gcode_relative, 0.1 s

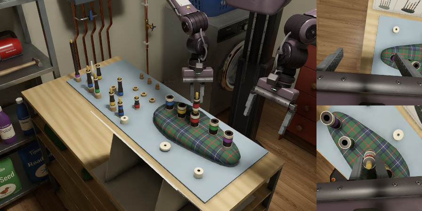R 535 19 201, 23 19 -96, 63 -77 0, 22. L 611 302 290, 34 -5 -94, -15 -99 0, 110. Base. Camera 1389 499 903, -63 -49 -60, -61 79 0

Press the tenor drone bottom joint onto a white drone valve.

T1 G91 G1 X-0.2 Y-0.2 Z-2.4 A0.0 B0.0 C0.0 S0.0
